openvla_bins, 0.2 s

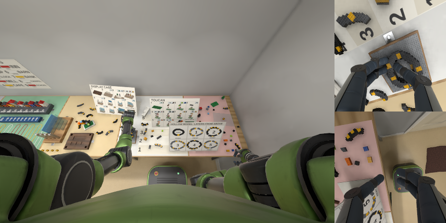R 501 345 812, 0 51 86, -5 86 -51, 26, tips 0 -22 145, 12 21 147, -12 21 147. L -325 198 1008, 1 50 87, -50 75 -42, 11, tips 0 15 145, 12 -13 147, -12 -13 146. Base. Head 0 59. Camera 1006, 0 -51 -86

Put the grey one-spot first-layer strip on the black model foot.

128 128 128 128 128 128 52 128 128 128 128 128 128 128 128 128 128 128 129 128 128 128 0 128 128 128 128 128 128 128 128 128 128 128 128 128 128
